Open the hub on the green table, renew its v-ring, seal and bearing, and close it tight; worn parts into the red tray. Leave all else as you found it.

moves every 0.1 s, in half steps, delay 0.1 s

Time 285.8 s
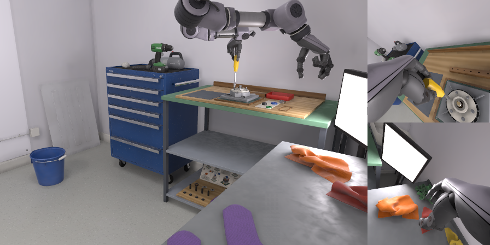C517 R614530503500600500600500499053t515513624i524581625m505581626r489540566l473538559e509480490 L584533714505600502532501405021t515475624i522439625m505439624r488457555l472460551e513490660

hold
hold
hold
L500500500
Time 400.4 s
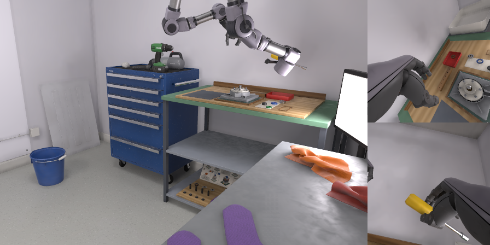C517 R638526653516535592539412526022t515522624i521559627m505559625r488543556l472540551e562490570 L582510725500600500408499461054t515488625i524418625m505419625r489460566l473462559e485485695

B511497467
B509497471
B508498476
B506499481
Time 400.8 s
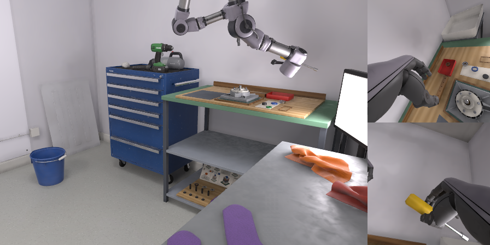C517 R646526640525535590541412522022t515522624i521559627m505559625r488543556l472540551e562490566 L598510718500600500405499470054t515488625i524418625m505419625r489460566l473462559e498485698

B505499485
B503499490
B502500494
hold
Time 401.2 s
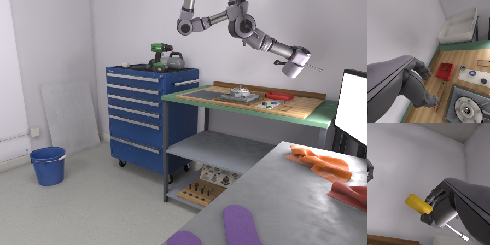C517 R649526634530535589542412520022t515522624i521559627m505559625r488543556l472540551e562490564 L605510714500600500403500474054t515488625i524418625m505419625r489460566l473462559e504485699

hold
hold
Rt505543481i498480492m500482491
hold
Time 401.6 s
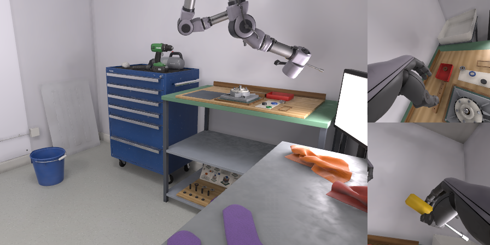C517 R649526634530534589542412520022t515522624i521559627m505559625r488543556l472540551e562490564 L605510714500600500403500475054t515488625i524418625m505419625r489460566l473462559e504485699

hold
L511506461501516478500t500502500i500499500m500498500
L522512420504530458500
L524518401505536452500
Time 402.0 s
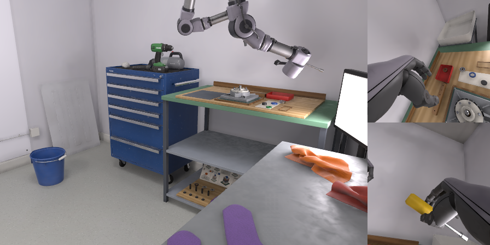C517 R649526635530534589542412520022t515522624i521559627m505559625r488543556l472540551e562490564 L606510712505600500402505479055t515488625i524418625m505418625r489460566l473462559e503486696

L527516404506536450500
L528516407505538447500
L527516404503536446500
L527516409502536448500
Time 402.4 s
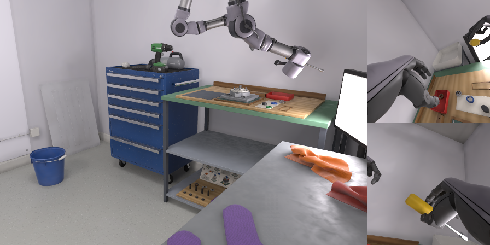C517 R649526634530534589542412520022t515522624i521559627m505559625r488543556l472540551e562490564 L613514691540592498409540506057t515489625i524417625m505417625r489460566l473462559e495488673

L527518413503534451500
L526516420504534453500
L526516421503532455500
L527514424502532459500
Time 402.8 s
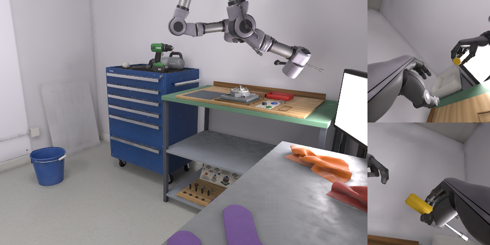C517 R649526634530534589542412520022t515522624i521559627m505559625r488543556l472540551e562490564 L620517672568573487432568528057t515489625i524417625m505417625r489460566l473462559e493488668

L527516422502532457500
L530516421501534454500
L531514419502536453500
L532512422502534453500
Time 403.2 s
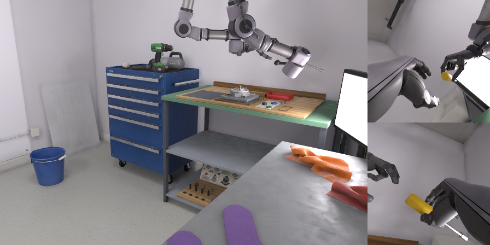C517 R649526634530534589542412520022t515522624i521559627m505559625r488543556l472540551e562490564 L626520655582550472464583542057t515489625i524417625m505417625r489460566l473462559e503490674

L521506450501522470500
L508500484
hold
hold
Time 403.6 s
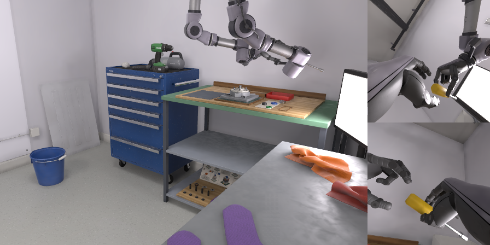C517 R649526634530534589542412520022t515522624i521559627m505559625r488543556l472540551e562490564 L630521644586532460490587548057t515489625i524417625m505417625r489460566l473462559e515492673

L500500500500502500500
hold
hold
L503500499
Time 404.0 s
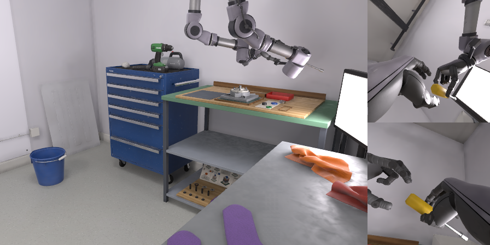C517 R649526634530534589542412520022t515522624i521559627m505559625r488543556l472540551e562490564 L630521644586532459490587548057t515489625i524417625m505417625r489460566l473462559e516492673

L511500496496500503500
L519500491492500507500
L523502489491500509500
L522504490493500510500
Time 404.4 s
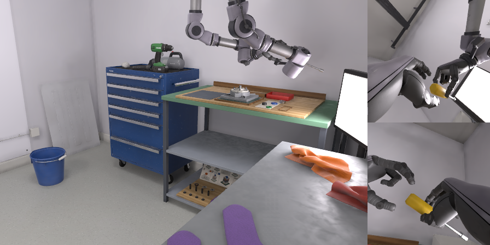C517 R649526634530534589542412520022t515522624i521559627m505559625r488543556l472540551e562490564 L633521642584533458487589544057t515489625i524417625m505417625r489460566l473462559e517492672

L522506490
L523508489
L523508489
Rm500481490 L520508490
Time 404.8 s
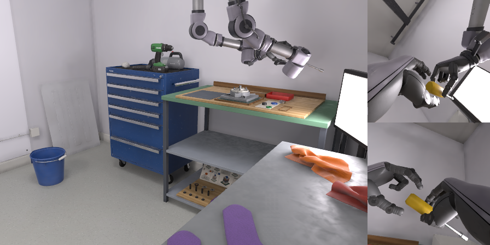C517 R649526634530534589542412520022t515522624i521559627m505559625r488543556l472540551e562490564 L638523640583535457484589542057t515489625i524417625m505417625r489460566l473462559e522493670

L523508489
L521510488
L514506493
L503502499
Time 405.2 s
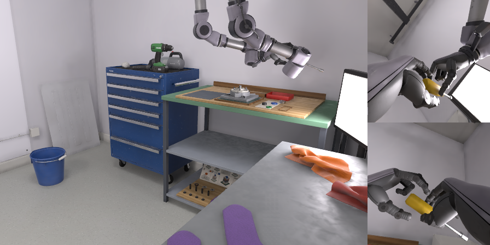C517 R649526634530534589542412520022t515522624i521559627m505559625r488543556l472540551e562490564 L642524638583535457484589542057t515489625i524417625m505417625r489460566l473462559e528492668

hold
hold
Lt500499500i500502500m500502500
Lt500495500i500505500m500505500
Lm500505500
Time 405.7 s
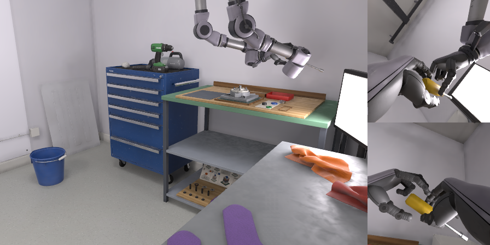C517 R649526634530534589542412520022t515522624i521559627m505559625r488543556l472540551e562490564 L642524638583535457484589543056t515489625i524419625m505418625r489460566l473462559e528492668

Li500505500m500505500
Lt500496500i500505500m500505500
Lt500496500i500505500m500505500
Lt500496500i500505500m500505500
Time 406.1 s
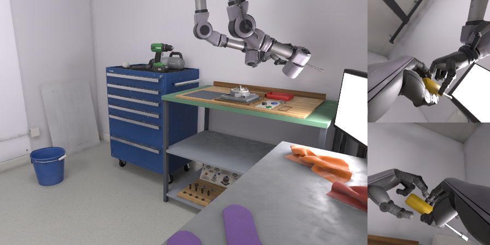C517 R649526634530534589542412520022t515522624i521559627m505559625r488543556l472540551e562490564 L642524638583535457484589543043t515483625i523425625m505425625r489460566l473462559e528492668

Lt500495500i500505500m500505500
Lt500495500i500505500m500505500
Lt500494500i500505500m500505500
Lt500494500i500505500m500505500
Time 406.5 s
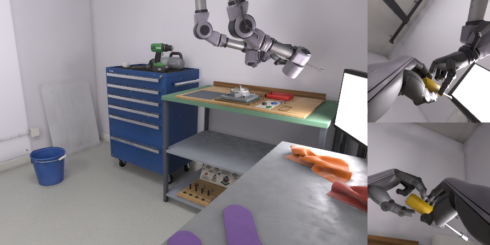C517 R649526634530534589542412520022t515522624i521559627m505559625r488543556l472540551e562490564 L642524638583535457484589543031t515478625i522432625m505431625r489460566l473462559e528492668

Lt500494500i500505500m500505500
Lt500499499i500505500m500501500
Lt501496499i500501500m500501499
Lt502481495i500506498m500508497r500500499l500500499
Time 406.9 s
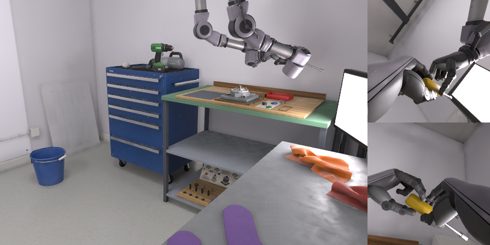C517 R649526634530535589542412520022t515522624i521559627m505559625r488543556l472540551e562490564 L642524638583535457484589543026t514476625i522436626m505434626r489460566l473462559e528492668

Lt503467488i499514495m500515494r500500497l500500497
Lt505458481i498520492m500520491
Lt505460482r500500497l500500498
Li498520492m500520491r500500497l500500498
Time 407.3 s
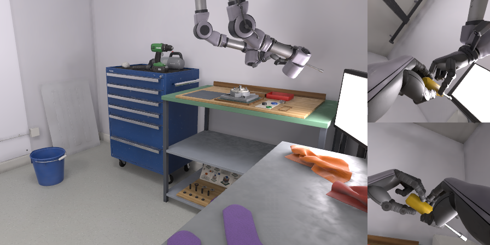C517 R649526634530534589542412520022t515522624i521559627m505559625r488543556l472540551e562490564 L642524638583535457484589542022t514472624i522436625m505435625r489460563l473462557e528492668

Ll500500498
Lr500500497l500500498
Rt504534488i499484494m500485492
Rt501512498i500495499m500495498 Lr500499497l500499498
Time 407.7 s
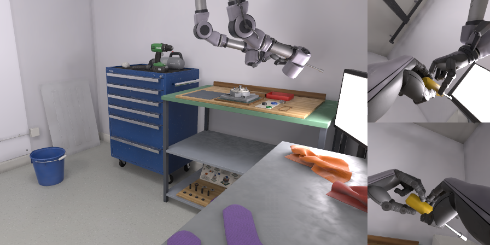C517 R649526634530534589542412520022t515522624i521559627m505559625r488543556l472540551e562490564 L642524638583535457484589542021t514472624i522436625m505435625r489460559l473462554e528492668

Rt500499500i500501500m500500501
Rm500501500
Lt506461482r500499499l500499499
Rt500500499i500501499m500501499
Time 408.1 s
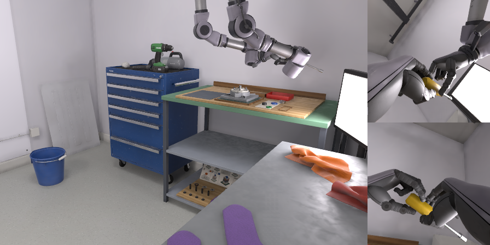C517 R649526634530534589542412520026t515520624i522561627m505561626r488543556l472540551e562490564 L642524638583535457484589542021t514472624i522436625m505435625r488459557l473461552e528492668

Rt500498499i500503499m500503499
Rt500496500i501507499m500508500r500499503l500499502 Li498521492r500499499l500499499
Rt500495500i501511499m500510500r500498506l500499504
Rt500495500i501512499m500511500r500498507l500499504
